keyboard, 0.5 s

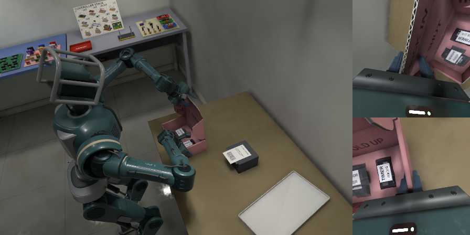R -68 1080 906, 46 86 22, 43 0 -90, 9. L -33 879 1085, 56 78 28, -71 62 -33, 42. Base. Camera 1113, -8 67 74, 99 12 0

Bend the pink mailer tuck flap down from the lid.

R> x9 L> d13 f4 w4 k9 j18 z63
